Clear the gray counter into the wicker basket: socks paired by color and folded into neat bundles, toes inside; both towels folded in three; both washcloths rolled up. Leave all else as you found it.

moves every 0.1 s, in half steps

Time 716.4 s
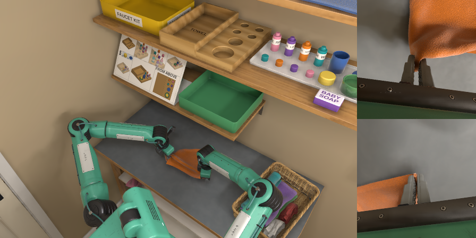C546 R526828464505600507478508403004e570741386 L475823494511598514569503428009e377755484

R470500439495530505500 L489498477505532503500
R468500438495532505500 L490498475505532503500
R466500440497532503500e495476486 L490500475505532503500
R466502440497530503500e493474488 L489500477505530503500
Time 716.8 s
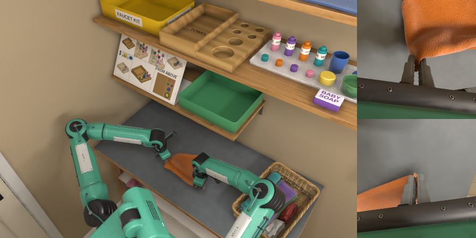C546 R519828451503600503455504411004e570735383 L473823489512598515549508413008e374756483

R467502442497526505500e494480490 L489500477505528503500
R471504451497522505500 L491500479505524503500
R478504464497518503500 L494502484503518503500
R489502479 L498500491502510500500
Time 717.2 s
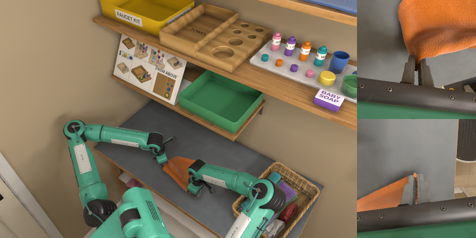C546 R512830441500600500440500420004e568731381 L471823485513598516531512406007e372757482

R496500491500504500500
R500498498
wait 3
R501498496
L501498496
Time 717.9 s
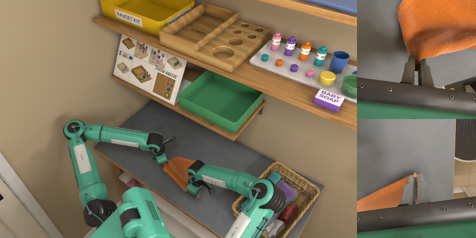C546 R512830440500600500439500421004e568731380 L471823485513598516531512406007e372757482

hold
hold
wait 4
R501476496502500500500 L498486493500500502500
R501454496504500501500 L493472486
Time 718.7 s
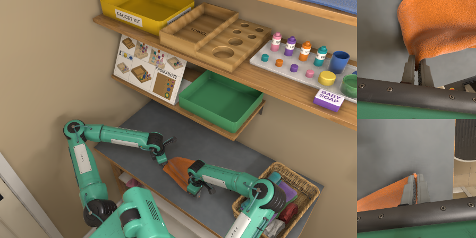C546 R512828441500600501439501420004e569730379 L471823485512598516531511406007e372757482

R499434496506500501500 L490460481498500501500e494486492
R497424495506500501500 L486456480495500503500e494482490
R498420493508500500500 L486452480495500503500
R498422493508500500500 L489452479497500503500
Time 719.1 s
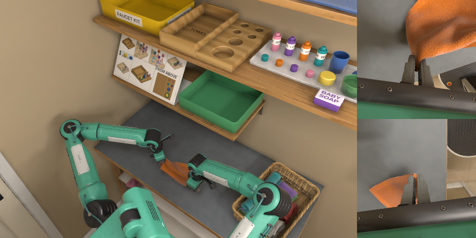C546 R512812440499600506440504420004e570723372 L468813481511599513531509405007e369754480

R496420493506500501500e499470465 L489452479497500503500
R496420491504500501500 L486450480497500503500
R494420490506500501500 L486448480497500503500
R495420488506500501500 L487450478497500503500
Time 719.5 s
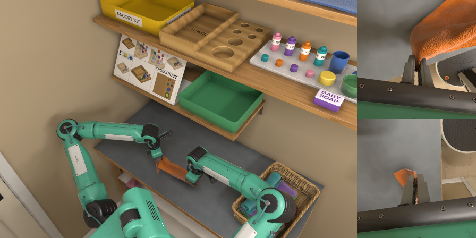C546 R511797438499600509440507420004e570717363 L466804478509599512531508405007e368751478

R495420488506502501500 L489448479497500503500e496480491
R493422488506500500500 L488448481497500503500e499476489
R493432488504500499500 L488454483498500501500
R495448488 L491466485498500501500
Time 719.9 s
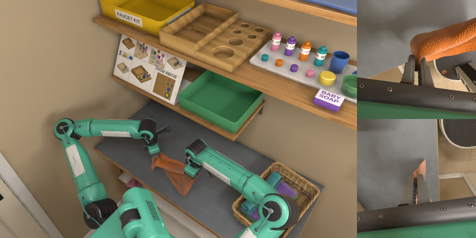C546 R509779436498599514440510421004e569712357 L463792473507599509531507405007e367747476

R496472493502500500500 L496482493
hold
L501498496
hold
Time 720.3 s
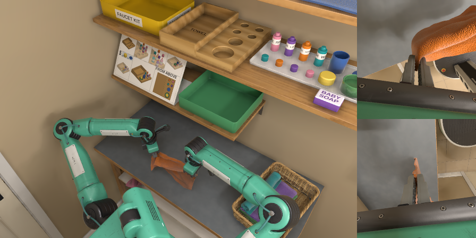C546 R509775435498599515440511421004e569711355 L462790473506599508531506405007e367746476

hold
hold
L500498498
hold
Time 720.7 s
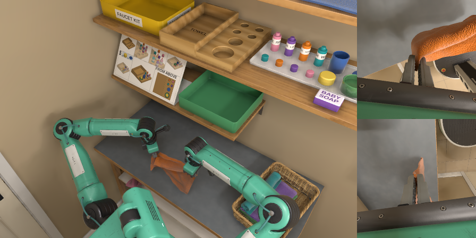C546 R509775435498599515440511421004e569711355 L462790473506599508531506405007e367746476

hold
hold
hold
hold
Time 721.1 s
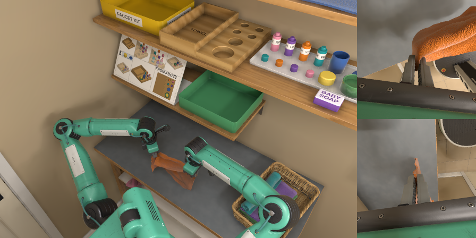C546 R509775435498599515440511421004e569711355 L462790473506599508531506405007e367746476

hold
hold
hold
hold
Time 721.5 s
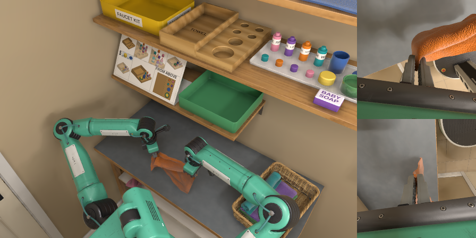C546 R509775435498599515440511421004e569711355 L462790473506599508531506405007e367746476

hold
hold
hold
hold
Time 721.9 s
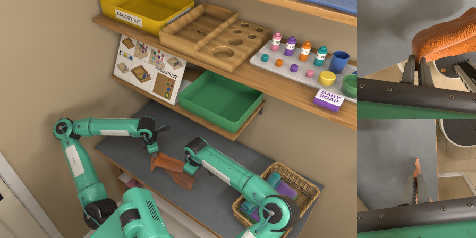C546 R509775435498599515440511421004e569711355 L462790473506599508531506405007e367746476

hold
hold
hold
hold
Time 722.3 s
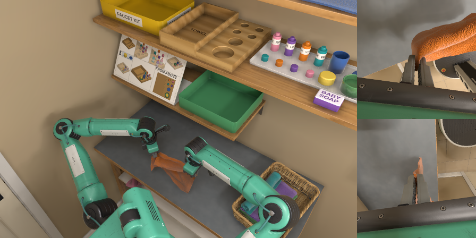C546 R509775435498599515440511421004e569711355 L462790473506599508531506405007e367746476

hold
hold
hold
hold
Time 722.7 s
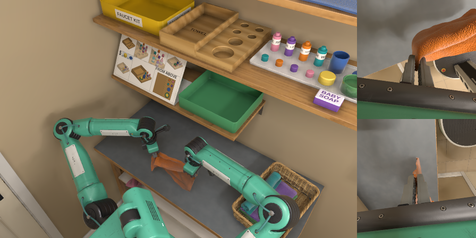C546 R509775435498599515440511421004e569711355 L462790473506599508531506405007e367746476

hold
hold
hold
hold
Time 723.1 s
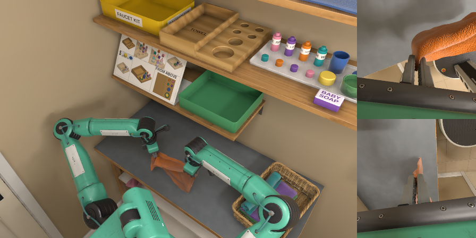C546 R509775435498599515440511421004e569711355 L462790473506599508531506405007e367746476

R501500496 L500500498500502500500
R502514499e497500503 L500514498500508500500
R504532501500500498500 L502530499502512500500
R505544503501500496500 L505544503502514500500
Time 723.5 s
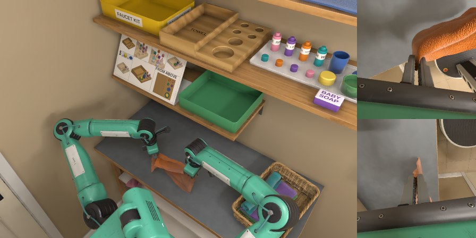C546 R509779436499599515440511421004e568711356 L463794473507599508526506404007e367748477

R509550506501502496500 L508550508502516500500
R518550517503502497500 L516548516502510500500e512510511
R526548529 L522544526502502499500e518504511
R532544539502500499500 L529540532502500499500
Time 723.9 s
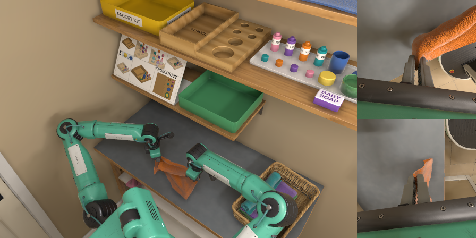C546 R513790440501599516440513421004e569715361 L466805477507599509519508402007e369751479

R536540544505500497500 L530538536502500499500
R538542545505500497500 L530540538503498497500
R535542542505500497500e501524527 L530538536503498497500
R533540539505500495500 L531536534503498497500
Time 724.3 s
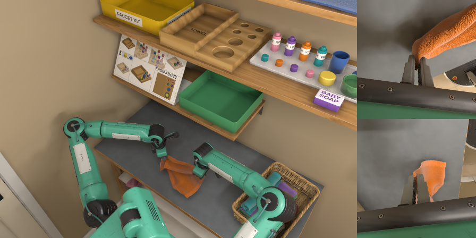C546 R521800451502598518440516422004e571721367 L472814486509599511520509402007e375753482

R533538541507500496500 L531536534503496497500
R533540541507500496500 L530536536502494499500e533502515
R535542542507500496500 L530534536502494499500
R535540542507500496500 L532532539503494497500
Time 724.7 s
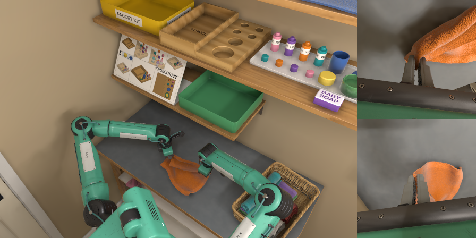C546 R528809461506597522441521422004e571726373 L479822494510599512523510403007e381755485

R533540539505500495500 L530530536503494497500
R535538542508500494500 L530526536503494497500
R535538542510500492500 L532524537503494497500
R533536539510500492500 L530520536503492497500
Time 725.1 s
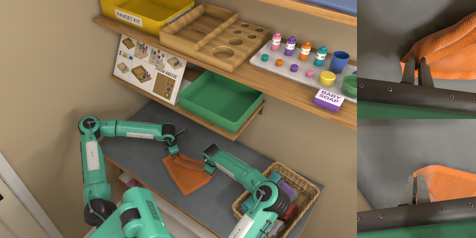C546 R535817469509596526441526423004e571732379 L485829502511598514527510404007e388757488

R530534536510500494500e492522525 L527516533503492497500e531502508
R527526532507500496500 L522512528503494497500
R521518524505500495500 L518508519503496497500
R512510511505500497500 L510502509
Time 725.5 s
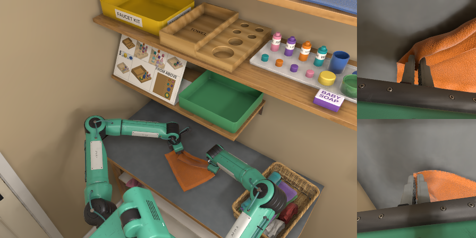C546 R542825478513594531443533425004e570736383 L491833510512598516532511406007e393758489

L504498501
hold
hold
R500498498
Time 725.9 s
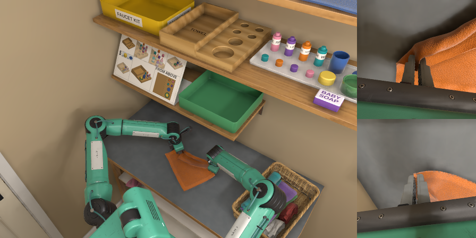C546 R542825478514594533443534425004e570737383 L491833510513598516533512406007e394758490

R500498498500500500510 L500498498500500500506
R500502498500500500507 L500498498
R502508500500500500509 L502500500500500500513
R503512503 L504500501
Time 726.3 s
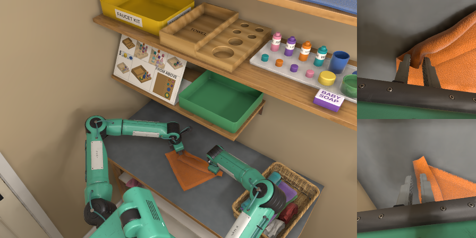C546 R542826479513594532443534425023e570737383 L491833511513598516532511406027e394758490

R503514503500500500511 L504500501500500500513
R504514501 L502500500
R504512501 L502500500
R504508501 L502500500
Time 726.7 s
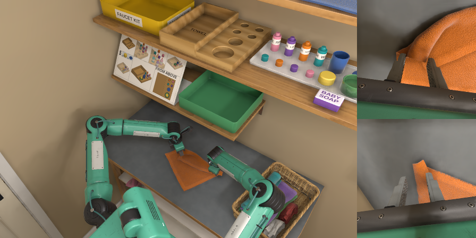C546 R543830480513594532443534425034e571739385 L492834511513598516533511406040e395759490

hold
hold
R499498496
R499498496502500499508 L501498496502500500508
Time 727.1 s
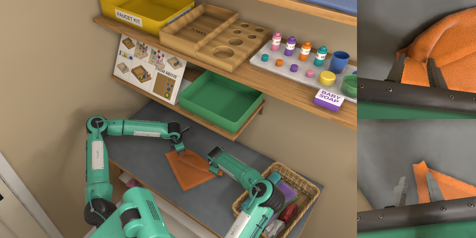C546 R543830480513594532443534425034e571740385 L492834512513598516532511406040e395759490

R500486492500502502500 L497484495500496500500
R498468485495504505508 L493460496496490501513
R495460478494504507500 L489452495494484500500
R492466475494506507500 L487462495494480500500
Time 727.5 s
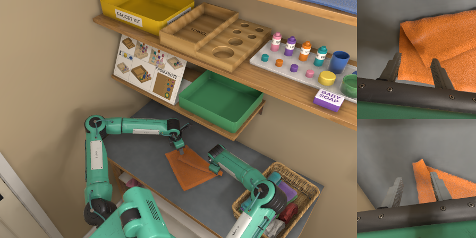C546 R543825477512595530440531426051e572738382 L491828511511598515539509408055e393757489

R485480476494508507500 L484476496494476499500
R481494479494508507503 L482488498494470499500e493492496
R476500482497508505500 L480498497494468499500
R473500483497508505500 L481498495494468499503
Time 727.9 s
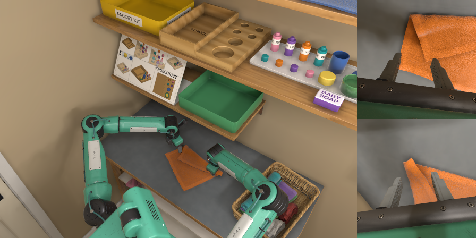C546 R538823473509596525435525428054e572736381 L487825511510599513558505419055e391755488

R471500484497508505500 L481498495494468499500
R468500486497510505504 L483498496494466499500
R468502488497510505500 L483498496495466497500
R466502489497508503500e482496514 L483498496495468497500
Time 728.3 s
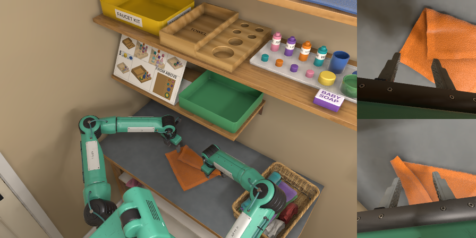C546 R532824471506597522429520433058e570735382 L483825511509599511577500436058e387756487

R466502489497508503500e480496514 L483498496494468499500
R468502490497510505504e484500513 L484498496494468499503
R468504490497510505500 L488498499494468499500
R468504490499508506500 L489496501494468499500e496498499
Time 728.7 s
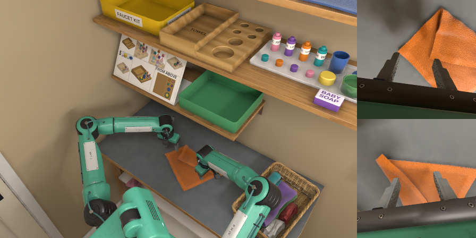C546 R524825469505598519424516437062e566734385 L479825511508599508590496456061e385756487

R468504488497508505500 L489498501494466499500e499494498
R468502486497508505500 L492498500494468499500
R468504486497508503500 L492500500494468500500
R471504484497510503500 L492504500491468502500
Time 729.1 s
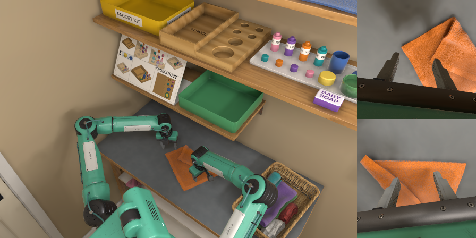C546 R517826467502599517420512442062e563734387 L477825511507600505598494481061e384755486

R471506484495510505500 L494508500491468502500
R469506484495508505500 L496508501493468502500
R471508484497508505500 L494510500493468502500
R471508484497510505500 L494512500491468502500
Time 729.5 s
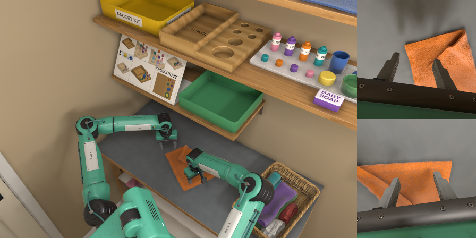C546 R510828464500599513415507447062e561734388 L476828512505600500600495506061e384756487

R468508486495510503500 L494512500491468502500
R468508486495508503500 L494514500491468502500e510498502
R473508485497508505500 L496516501493470502500e510498502
R477508486497508505500 L498512500494474500500
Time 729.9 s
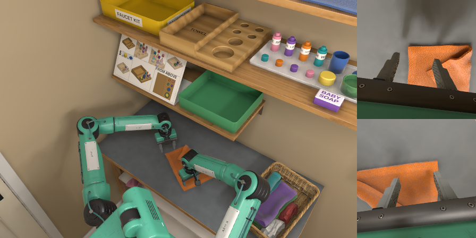C546 R505830461498599510412503452062e558734391 L474831513504600495596498527061e385757487

R481508487497506503500 L499510498494478500500
R482506489498504501500 L498508500496482501500
R487504493 L499504498498488501500
R497500497500502500500
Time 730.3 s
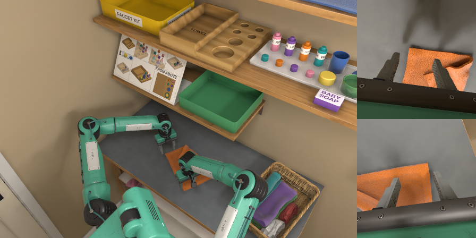C546 R500832459497600508410500456062e556735392 L474834513504600492590500543061e386758488

hold
L500498498
L500498498
R500504498 L503504497
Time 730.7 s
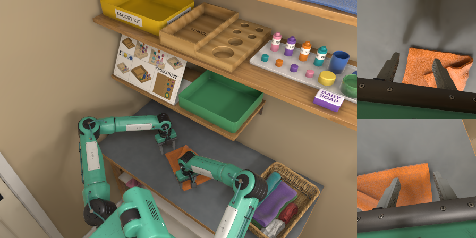C546 R500832459497600508410501457062e556734392 L474834513504600492590500543061e386758488

R499512498 L505512495
R499518498 L507520496
R500520498 L507522496
R500518498 L507520496
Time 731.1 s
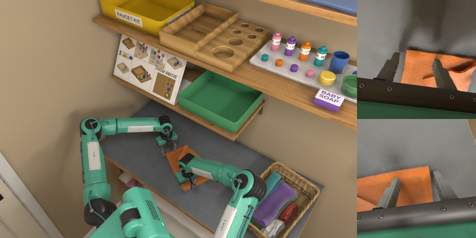C546 R500836459497600508410501457062e556736393 L475838512504600492590500543061e387759488

R499518498 L507518496
R499514498 L505512497
L503504497
hold
R501498496 L500498498
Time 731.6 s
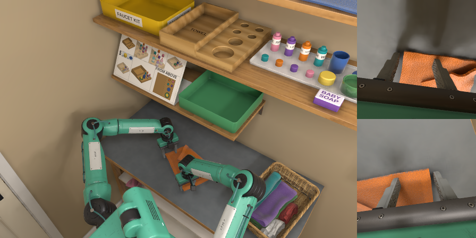C546 R500839459497600508410501457062e556738395 L477841512504600492590500543061e389761489

hold
hold
R500500498500500502478 L501498496500500500479
hold
R500500498500500500500 L500500498
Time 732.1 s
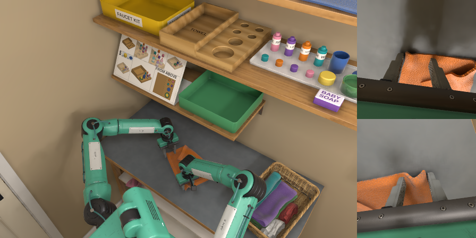C546 R500839460496600508410500457040e556738394 L477841512504600492590500543040e389761489

hold
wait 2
R499502496 L499500498
hold
L499500498500500500497
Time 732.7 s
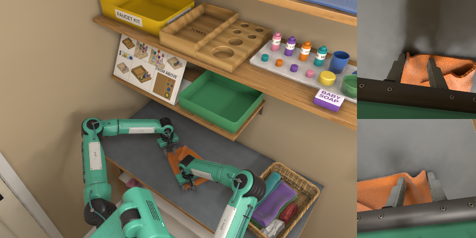C546 R500839460497600508410500457040e556738395 L477841512504600492590500543041e388761489

L500500498500500500509
hold
hold
R499500498500500502490 L500500498502498500461
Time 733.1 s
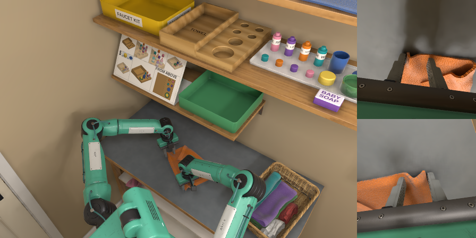C546 R500839460497600508410501457040e556738395 L477841512504600492590500543040e388761489

R499500498500500502490
R499502498500500500490 L499502498500500502500
R499502496500500500490
R499500496500500502490 L500500498
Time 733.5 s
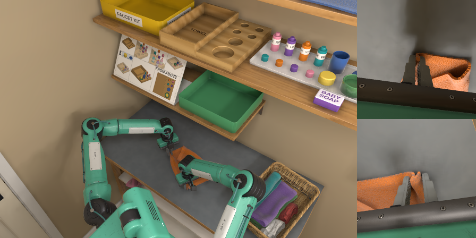C546 R500839460497600508410501457021e556738395 L477841512504600492590500543005e389761489

R499502498500500502490
R499502498500500500490
R499500498500500500494
R499502496500500502495
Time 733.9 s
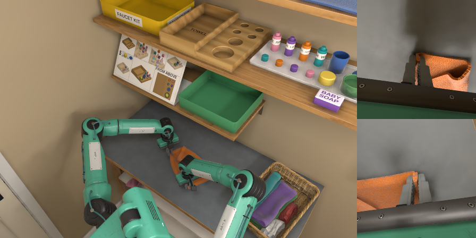C546 R500839460497600509410501456008e556738395 L477841512504600492590500543005e389761489

R499502496
hold
hold
R500490492500496498500 L493490486502496499500
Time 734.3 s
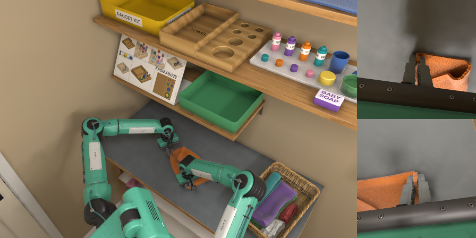C546 R500839460496600509410500457008e556738394 L477841512504600492590500543005e389761489

R501478486501492496500 L486478474503492495500
R504466483501488494500 L480464464504488493500
R507458479501486494500 L478456457504486493500
R508452475503486495500 L477450453503484495500
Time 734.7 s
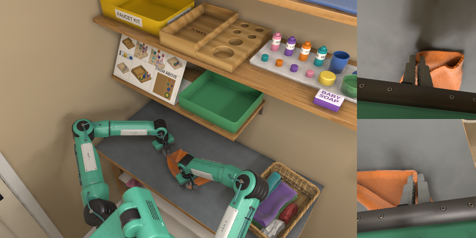C546 R501831456500600510415505448006e557733391 L472834504510599496585494552005e379760486

R509450473503484497500 L479448451503484497500
R510448469501484496490 L480448448500484498500e466484481
R508448467500486498500 L481448444500484498500
R509448465500486498500 L483448444500486498500
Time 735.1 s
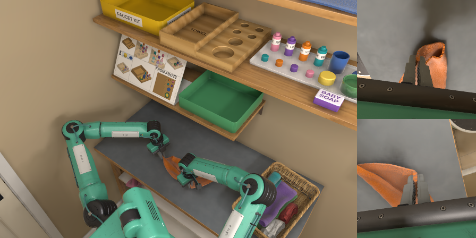C546 R503820450501599511421508439005e561727383 L468823493513599499578491562005e370757481

R509444465502484499500 L487446445502486500500
R509444465502486499500e518474461 L488446448502486500500
R508444467500486500500e516476463 L490444448500486498500
R506444468500486500500 L489444452500486498500
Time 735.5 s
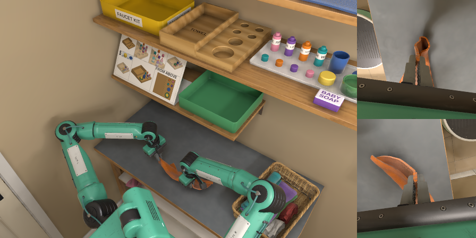C546 R505808442501599513429509431005e565721374 L465811482514599501571489570005e365754478

R505442472500486498500 L488442458500488500500
R506438475500490498500 L489438460500490500500e493478488
R506436477500492500500 L490436465500492500500e495474486
R505434479500492500500 L492434465500492500500e497474487
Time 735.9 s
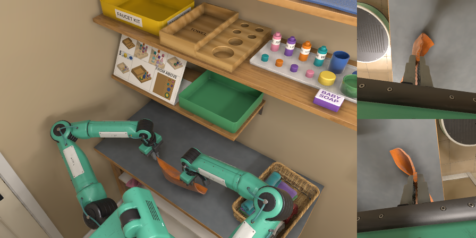C546 R506796438500599513434510426005e568717366 L463799475514599503566489574005e363749475

R505434481500492500500 L492434467500492500500e497478489
R502432482500492500500 L493432471500494500500e500476490
R502436484500494500500 L494436476500494502500e504474491
R501446486500496500500 L495446480500494502500e506476491
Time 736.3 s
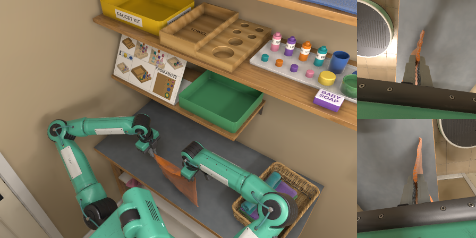C546 R507782434500599513438510422005e569714359 L462784469514599503562489578005e362744472

R502458490500496500500 L498458485
R501476494 L500474492500498500500
R501492496
hold
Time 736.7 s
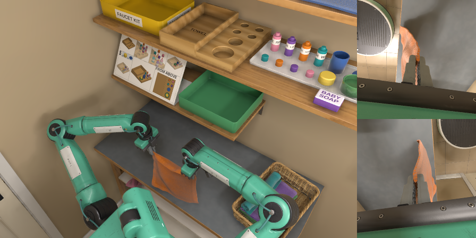C546 R507776433500599513439510421005e569712357 L461779468513599503561489579005e363742471

hold
hold
L499498496
hold
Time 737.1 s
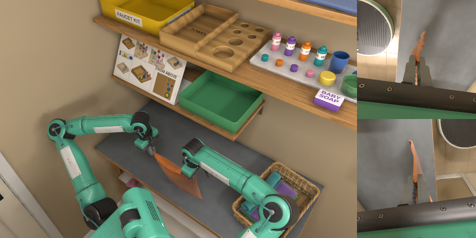C546 R507776433500599513439510421005e569712357 L461779468513599503561489579005e363742471

hold
hold
hold
hold
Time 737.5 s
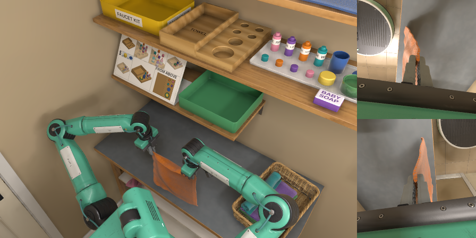C546 R507776433500599513439510421005e569712357 L461779468513599503561489579005e363742471

hold
hold
hold
hold
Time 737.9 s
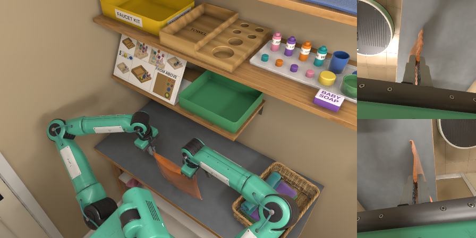C546 R507776433500599513439510421005e569712357 L461779468513599503561489579005e363742471

hold
hold
hold
hold
